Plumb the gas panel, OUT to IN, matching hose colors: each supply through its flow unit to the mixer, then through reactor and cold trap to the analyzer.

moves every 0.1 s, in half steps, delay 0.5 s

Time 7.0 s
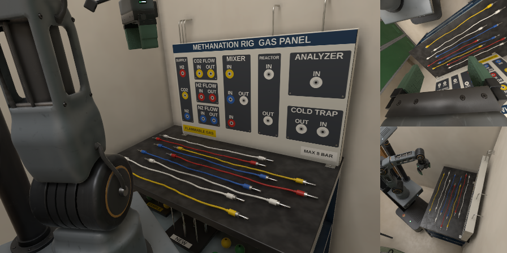C520 R469507408500600499448501586094e454476326

hold
R509508495
R523522486
R540536478
R554548473
R566560467
R573566463
R574568462
R574568462500502497500
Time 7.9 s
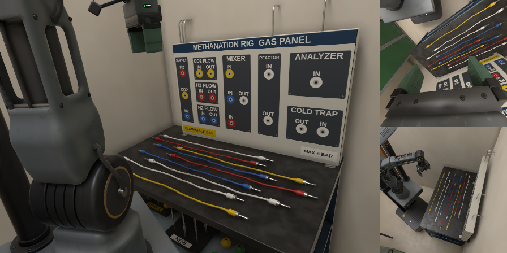C520 R472510406500600499448501586094e453476325

R576568461
R576568461500502500500
R576568461
R576570461499502499500
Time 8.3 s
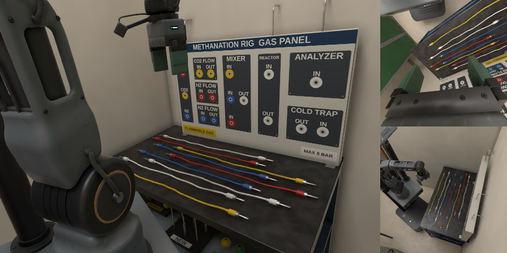C520 R487524398500600499448500585094e451476322

R574570459
R574568459
R576568461
R576570461
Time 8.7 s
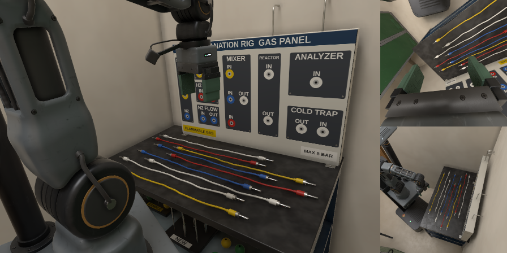C520 R504539389499600500449500586094e450476324

R573566463499498499500
R569558467
R556548474
R543536481500498497500
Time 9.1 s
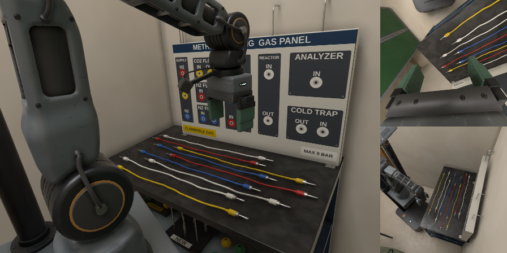C520 R520554380500600499450500587094e456476330

R526520489
R510508496
hold
hold
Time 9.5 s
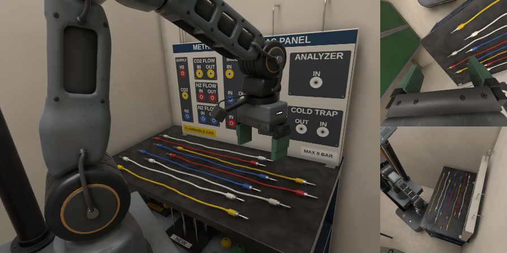C520 R535568372499600499449501586094e468478336

B499500500
B490500501
B476500502
B461500503
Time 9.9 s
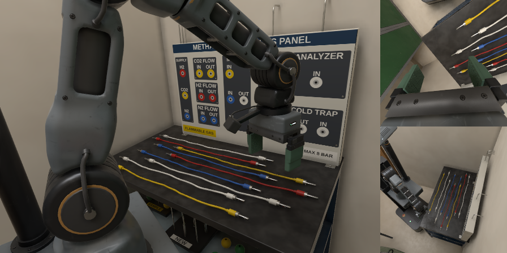C520 R539572370500600499448501586094e474479338

B451500503
B447500504
B448500504
B453500504
B464500502
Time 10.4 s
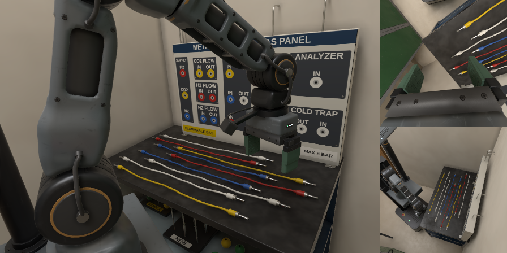C520 R536572368500600499448501585094e469479336

B478500501
B492500502
B500500507
B502500516
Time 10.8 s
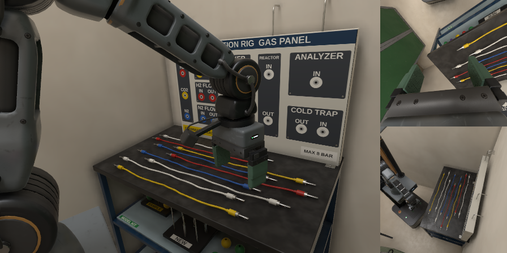C520 R515572357501600499447501585094e450479324

B500500526
R499500501 B500500535
R498500501 B500500543
B500500550
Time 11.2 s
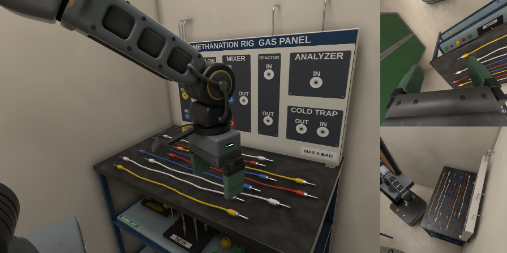C520 R506572352501600499447501585094e441479319

B500500558
B500500564
B500500569
R498500501 B500500573
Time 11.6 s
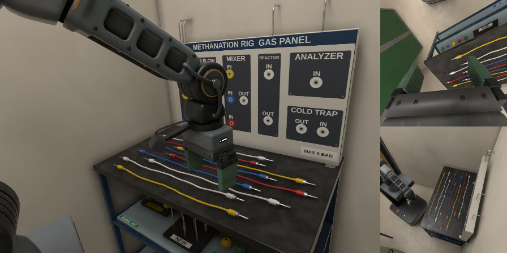C520 R502572359501600499441501581094e440479321

B500500577
B500500580
B500500580
B500500580
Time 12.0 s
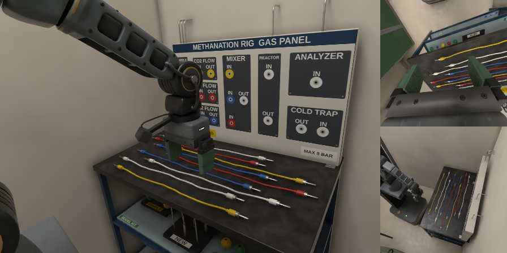C520 R491572375501600499428501569094e436479326

B500500579
B500500577
B500500574
B500500569
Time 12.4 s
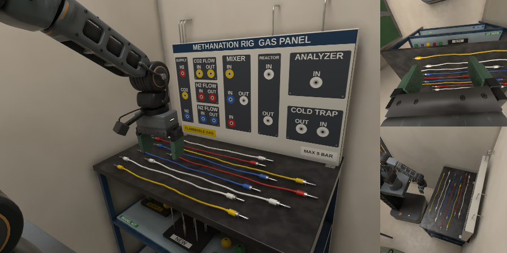C520 R471572392501600499414501550094e429479332

B500500564
B500500557
B500500550
R502500500 B500500542
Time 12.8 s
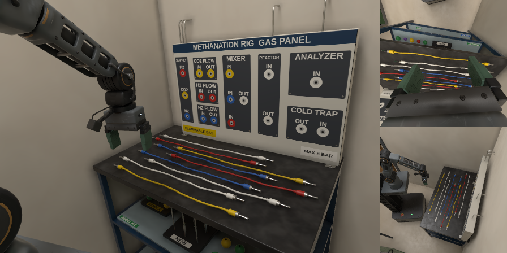C520 R448572404501600500404501528094e421479336

B500500534
B500500525
B500500515
R502500501
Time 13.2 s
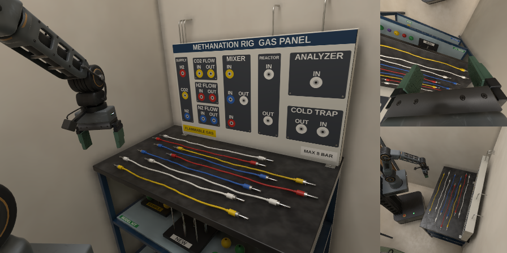C520 R426572410501600500400501509094e414479338

B503500495
B510500483
B517500469
R501500502 B524499456
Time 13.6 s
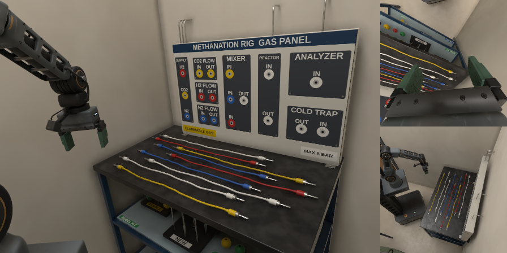C520 R415572411501600500400501498094e410479338

B530498445
R504500501 B535498438
B539498433
B542497428
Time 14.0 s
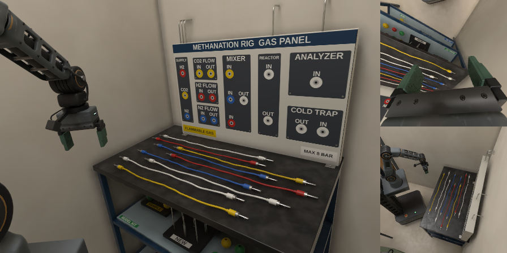C520 R416572413501600500400501498094e410479340

B543497425
B543497427
B542497430
B539497433
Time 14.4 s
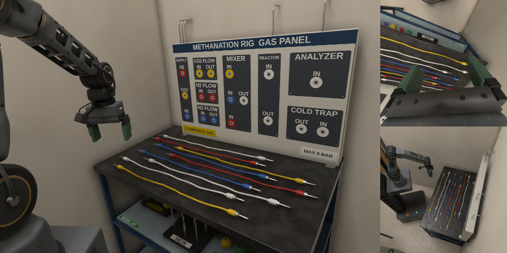C520 R434572423501600500401501514094e417479352

B534498441
B529498451
R498500499 B523499461
B516499473
